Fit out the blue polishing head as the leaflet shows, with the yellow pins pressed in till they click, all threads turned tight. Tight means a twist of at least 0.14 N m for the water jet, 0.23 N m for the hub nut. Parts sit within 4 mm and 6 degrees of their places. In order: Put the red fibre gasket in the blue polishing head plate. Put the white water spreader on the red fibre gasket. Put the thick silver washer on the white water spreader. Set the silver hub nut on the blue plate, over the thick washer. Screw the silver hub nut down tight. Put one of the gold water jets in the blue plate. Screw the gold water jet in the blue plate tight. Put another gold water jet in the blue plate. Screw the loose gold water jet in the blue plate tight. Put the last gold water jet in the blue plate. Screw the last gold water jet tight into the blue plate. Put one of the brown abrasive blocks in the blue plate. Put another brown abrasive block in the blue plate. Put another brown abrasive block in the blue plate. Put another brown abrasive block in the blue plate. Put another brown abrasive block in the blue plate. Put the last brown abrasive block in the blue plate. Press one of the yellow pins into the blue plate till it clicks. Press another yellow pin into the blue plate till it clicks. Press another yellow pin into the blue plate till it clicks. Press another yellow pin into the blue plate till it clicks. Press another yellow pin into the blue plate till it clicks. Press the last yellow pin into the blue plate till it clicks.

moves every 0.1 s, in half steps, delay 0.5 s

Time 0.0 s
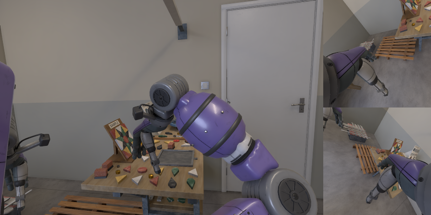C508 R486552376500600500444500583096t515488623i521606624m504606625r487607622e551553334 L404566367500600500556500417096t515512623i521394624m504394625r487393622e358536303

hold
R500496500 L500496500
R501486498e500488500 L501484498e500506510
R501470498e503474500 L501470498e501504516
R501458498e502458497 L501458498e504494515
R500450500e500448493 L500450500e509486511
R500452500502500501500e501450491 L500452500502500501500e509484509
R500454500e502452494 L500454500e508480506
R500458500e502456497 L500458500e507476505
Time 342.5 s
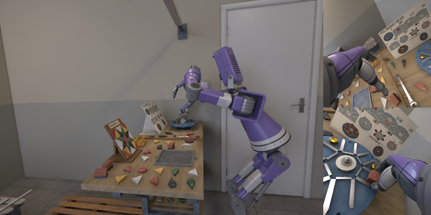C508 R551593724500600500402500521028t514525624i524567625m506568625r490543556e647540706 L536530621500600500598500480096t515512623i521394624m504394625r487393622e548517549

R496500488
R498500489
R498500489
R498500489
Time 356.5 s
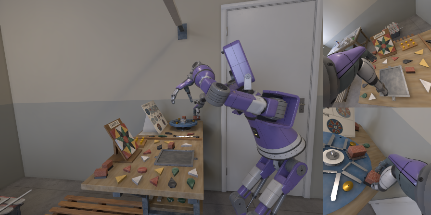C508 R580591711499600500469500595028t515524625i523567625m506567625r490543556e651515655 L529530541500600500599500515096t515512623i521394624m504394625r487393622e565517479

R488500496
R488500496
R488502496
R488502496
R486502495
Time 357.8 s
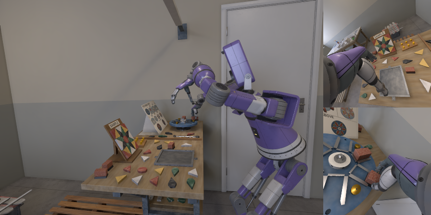C508 R574592710500600500469500595027t514524624i523566625m506567625r490543556e646517656 L529530541500600500599500514096t515512623i521394624m504394625r487393622e565517479

R488500496
R488500496
R488500496
R488500496
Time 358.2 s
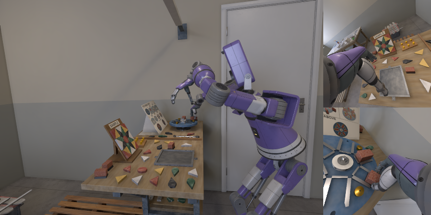C508 R572592709500600500469500595027t514524624i523566625m506567625r490543556e645517657 L529530541500600500599500515096t515512623i521394624m504394625r487393622e565517479

R489500495
R489502495
R490500498
R488500496
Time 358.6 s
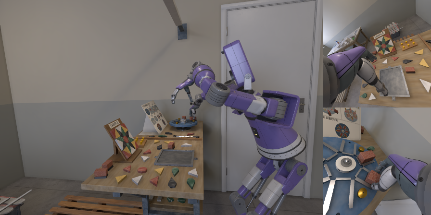C508 R569592708500600500469500595027t514524624i523566625m506567625r490543556e643518657 L529530541500600500599500515096t515512623i521394624m504394625r487393622e565517479

R488500496
R488500496502500501500
R488502496
R488502496
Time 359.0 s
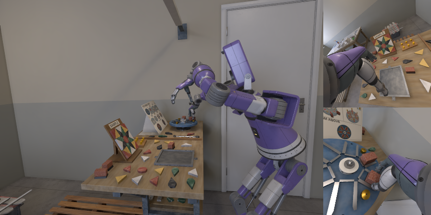C508 R567592707500600500469500595027t514524624i523566625m506567625r490543556e642518658 L529530541500600500599500515096t515512623i521394624m504394625r487393622e565517479

R488502496
hold
hold
R500500500500500500500
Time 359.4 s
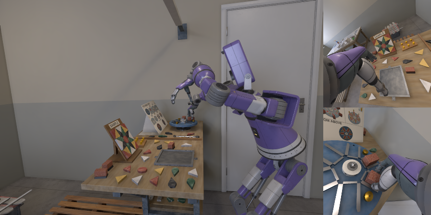C508 R565592706500600501469499595027t514524624i523566625m506567625r490543556e640519658 L529530541500600500599500515096t515512623i521394624m504394625r487393622e565517479

hold
hold
hold
R500500500
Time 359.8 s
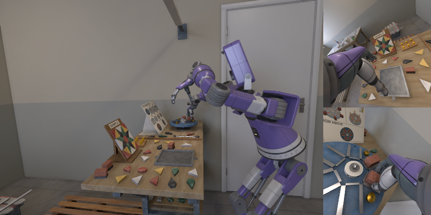C508 R564592706500600501469499595027t514524624i523566625m506567625r490543556e639519659 L529530541500600500599500515096t515512623i521394624m504394625r487393622e565517479

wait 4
R497500500t501512498i500494499m500495499
R494502498t499500500i500499500m500499500
R494502498497498500500t500499500i500501500m500501500
R496498499t500499500i500502500m500502500
R498476499t501499500i500502500m500502500
R500454500t501498500i500503500m500503500
R502450501t501493500i500508500m500508500r500499504
R502460501t501495500r500498506
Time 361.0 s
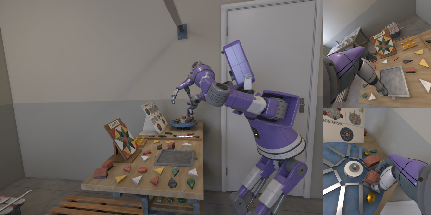C508 R563592706500600501469499595030t513522625i524567626m506568625r490543556e639519659 L529530541500600500599500514096t515512623i521394624m504394625r487393622e565517479

R502478501r500498507
R500492500r500499505
Rr500500504
Rr500500502
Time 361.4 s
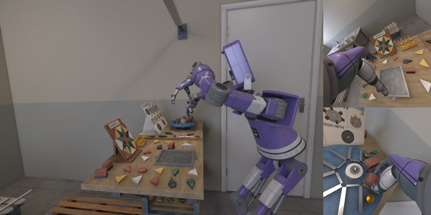C508 R563586706500600500468500595035t514520625i524571626m506571625r490543556e640518658 L529530541500600500599500515096t515512623i521394624m504394625r487393622e565517479

R498500496500498500500t500499500i500502500m500502500
R488500472500486500500t500493500i500508500m500507500
R477500442500472500500t500488500i500513500m500512500
R465500411500454500500t500486500i500513500m500513500r500500501
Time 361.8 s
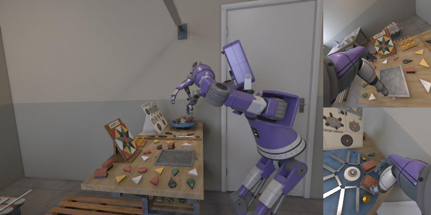C508 R563582706500600500468500595046t515516625i524577626m506577626r490540564e641517658 L529530541500600500599500515096t515512623i521394624m504394625r487393622e565517479

R457498391500442500500e517504497
R453498379500438500500
R452500378500436500500
R450502377498436499500
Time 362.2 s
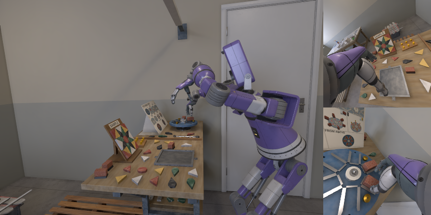C508 R561582702500600500462500593055t515512625i524582626m506582626r490540565e642516657 L529530541500600500599500515096t515512623i521394624m504394625r487393622e565517479

R452502378497436500500
R451504375497434500500
R452508378499436502500
R450512377500436500500e446538518
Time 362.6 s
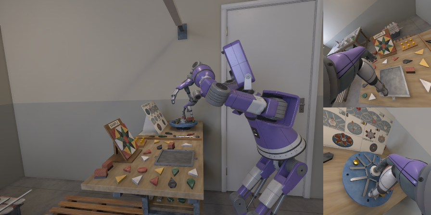C508 R553581679500600501428500570077t515500625i524593626m506593626r490540566e644517657 L529530541500600500599500515096t515512623i521394624m504394625r487393622e565517479

R450516377498436499500
R450520379498436499500
R452524381499436502500
R452526378499436502500
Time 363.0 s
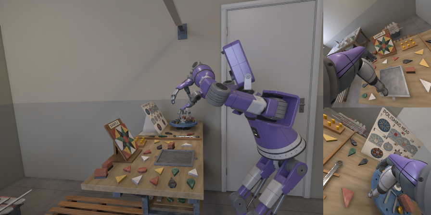C508 R543582653500600500405500530078t515500625i524593626m506593626r490540566e637519659 L529530541500600500599500515096t515512623i521394624m504394625r487393622e565517479

R452524378498438499500
R452524378498438499500
R453524383499438502500
R452526378499436502500
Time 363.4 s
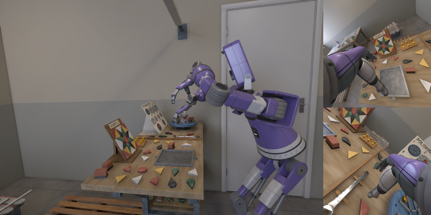C508 R533586628501600500401501484078t515500625i524593626m506593626r490540566e622529662 L529530541500600500599500515096t515512623i521394624m504394625r487393622e565517479

R452524381499438502500e386564439
R456522388500442500500
R461518402500450503500
R471514423499460502500
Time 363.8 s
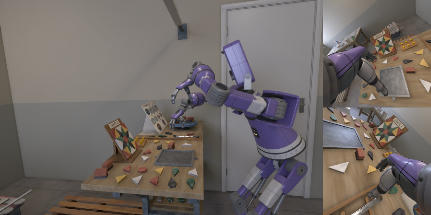C508 R523591602501600500418501442078t515500625i524593626m506593626r490540566e600544658 L529530541500600500599500515096t515512623i521394624m504394625r487393622e565517479

R480510452499474502500
R490506476500486500500
hold
hold
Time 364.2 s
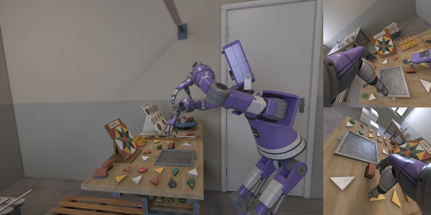C508 R513596578501600500451501413078t515500625i524593626m506593626r490540566e578556644 L529530541500600500599500515096t515512623i521394624m504394625r487393622e565517479

hold
R500514500
R500530500499498502500
R502538501
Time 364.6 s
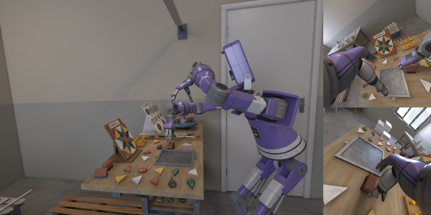C508 R510598569501600500466500406078t515500625i524593626m506593626r490540566e572559638 L529530541500600500599500515096t515512623i521394624m504394625r487393622e565517479

R502536501
R500534500
R500528500
R500516500
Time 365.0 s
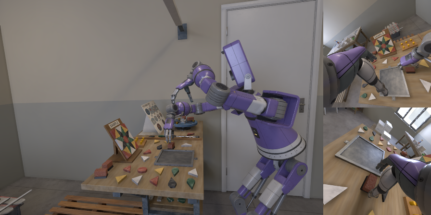C508 R510600569500600500467500406078t515500625i524593626m506593626r490540566e572560638 L529530541500600500599500514096t515512623i521394624m504394625r487393622e565517479

hold
hold
hold
Rt500503500i500497500m500495500
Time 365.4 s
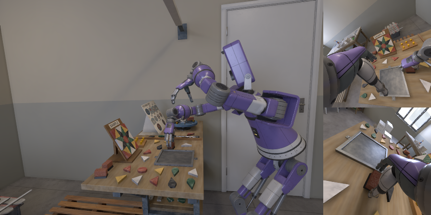C508 R510607569500600500467500406078t515500625i524593626m506593626r490540566e573563638 L529530541500600500599500515096t515512623i521394624m504394625r487393622e565517479

hold
Rt500503500i500497500m500495500
Rt500503500i500497500m500495500
Ri500497500m500495500
Rt500503500i500497500m500495500
Rt500503500i500497500m500495500
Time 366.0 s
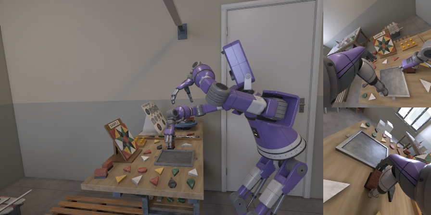C508 R510608569500600500467500406074t515502625i524591626m506590626r490540566e573563638 L529530541500600500599500515096t515512623i521394624m504394625r487393622e565517479

Ri500497500m500495500
Rt500503500i500496500m500495500
Rt500503500i500496500m501500500
Rt500498500i500496500
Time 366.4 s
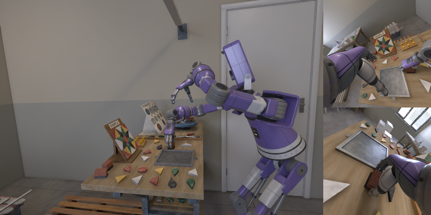C508 R510608569500600500467500406066t515505625i524587626m506584626r490540566e573563638 L529530541500600500599500515096t515512623i521394624m504394625r487393622e565517479

Ri500496500
Ri500495500
Ri500495500
Rt500502500i500498500m499498500
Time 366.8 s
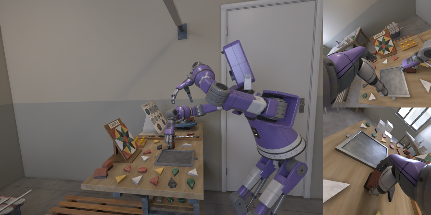C508 R510608569500600500467500406059t515507625i524583626m506579626r490540566e573563638 L529530541500600500599500515096t515512623i521394624m504394625r487393622e565517479

Rt501511500i500496499m499494499r500500498
Rt501520498i499492498m500490497r500500497
Rt501522498i499490498m500490497r500500497
Rt501522497i499487498m500489497r500500497
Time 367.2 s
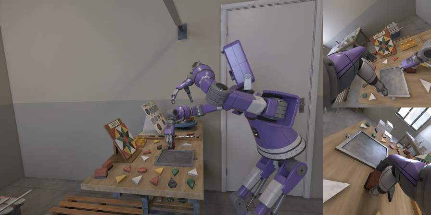C508 R510608569500600500467500406059t515505625i524578626m507580626r490540566e573563638 L529530541500600500599500515096t515512623i521394624m504394625r487393622e565517479

Rm500488498r500500497
Rr500500497
Rt501523498r500500497
hold
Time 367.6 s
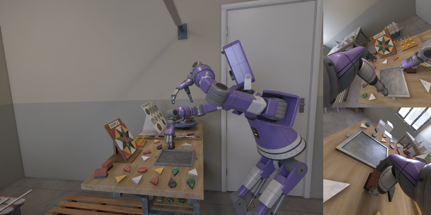C508 R510608569500600500467500406054t515508625i524577625m506577625r490540564e573563638 L529530541500600500599500515096t515512623i521394624m504394625r487393622e565517479

R500484500m499490497r500501497
R500460500
R504436508502504501500e499468512
R512422521502512501500r500501499
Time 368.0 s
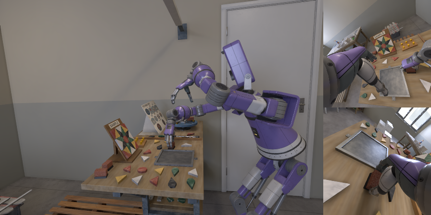C508 R510608569500600500467500406054t515507624i524576625m507576625r490541560e573563638 L529530541500600500599500515096t515512623i521394624m504394625r487393622e565517479

R527430548500526500500
R546452581498542499500
R559472603500554497500
R567476610501558498500
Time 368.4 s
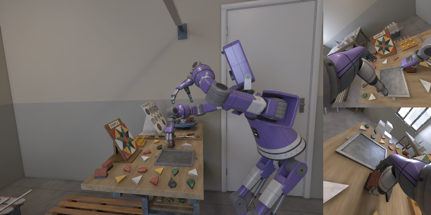C508 R510601570500600500466500406054t515507624i524576625m506576625r490542557e573560639 L529530541500600500599500515096t515512623i521394624m504394625r487393622e565517479

R565476609500558500500
R564478607500558500500
R563478608501556498500
R564476611501558498500e625420510
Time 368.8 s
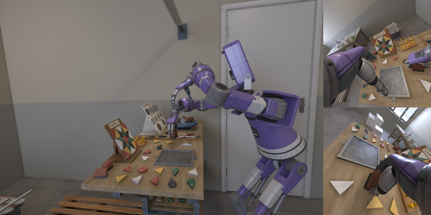C508 R519590585500600500442500419054t515507624i524576625m506576625r490542556e588551652 L529530541500600500599500514096t515512623i521394624m504394625r487393622e565517479

R563478608498558499500e618432495
R565476609498558499500
R565476609501556498500
R565478609501558498500
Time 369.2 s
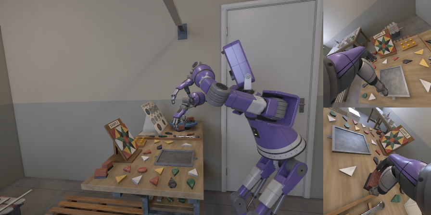C508 R532585608500600500413500450054t515507624i524576625m506576625r490542556e615533662 L529530541500600500599500514096t515512623i521394624m504394625r487393622e565517479

R564480611501558498500e587464466
R563484608500558500500e576474465
R565488612500560500500e566476466
R565492609501558498500e551480470
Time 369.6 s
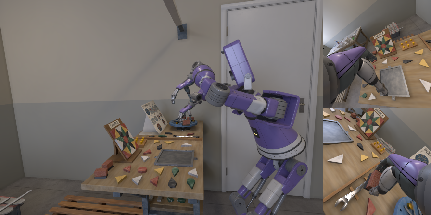C508 R545580630500600500401500489054t515507624i524576625m506576625r490542556e639520659 L529530541500600500599500514096t515512623i521394624m504394625r487393622e565517479

R562500607501556498500
R558510602501554498500
R545526578501542498500
R524548542503522500500
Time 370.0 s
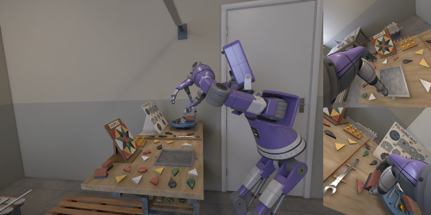C508 R559577654500600499405500532054t515507624i524576625m506576625r490542556e656513652 L529530541500600500599500514096t515512623i521394624m504394625r487393622e565517479

R508558516503508500500
R500554503
R498536499
R500518497
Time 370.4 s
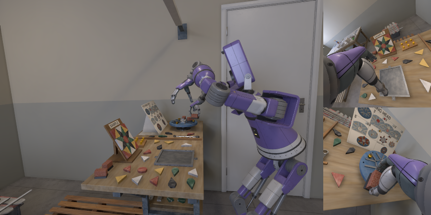C508 R571579674500600499423501564054t514507624i524576625m506576625r490542556e661511648 L529530541500600500599500514096t515512623i521394624m504394625r487393622e565517479

Rt503524497r500501499e503510502
hold
R500498500
hold
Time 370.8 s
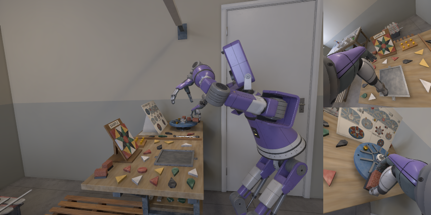C508 R572590676500600500426500567054t514507624i524576625m506576625r490542556e660514650 L529530541500600500599500515096t515512623i521394624m504394625r487393622e565517479

R499500502t501523497i499489498
R498504503
R495506504
R493504507
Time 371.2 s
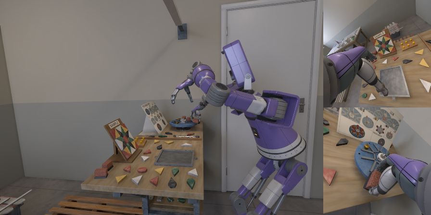C508 R572590676500600500426500567054t516508624i524576625m506576625r490543555e660515650 L529530541500600500599500515096t515512623i521394624m504394625r487393622e565517479

R491502509
R491500509
R490500508
R490500508
R491500509
